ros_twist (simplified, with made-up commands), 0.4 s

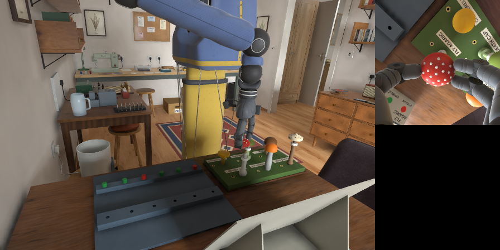R 671 -233 925, 0 1 -100, -68 74 1, 47, tips 0 -36 161, 15 34 161, -15 34 160. Base. Camera 1310 -721 1293, -86 35 -36, 37 93 3

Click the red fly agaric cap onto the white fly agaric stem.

twist: {linear: {x: 0.002, y: 0.042, z: -0.058}, angular: {x: 0.00, y: 0.00, z: 0.00}}
gripper: {position: 0.032}
thumb: {thumb_x: 0.000, thumb_y: 0.000, thumb_z: 0.000}
index: {index_x: 0.000, index_y: 0.000, index_z: 0.000}
middle: {middle_x: 0.000, middle_y: 0.000, middle_z: 0.000}
cmd_vel: {linear: {x: 0.000, y: 0.000}, angular: {z: 0.000}}
